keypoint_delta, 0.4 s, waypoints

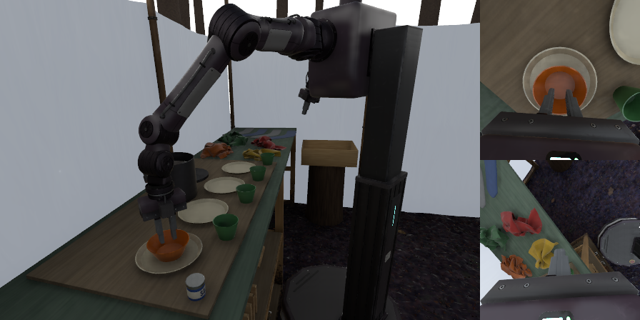R 353 201 1464, -20 95 23, 62 31 -72, 0. L -212 396 598, 0 100 0, 85 0 52, 22. Base. Camera 1266, -1 30 95, 100 4 0

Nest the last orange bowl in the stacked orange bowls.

R500500500 L501514500537499523464500479 B500500500
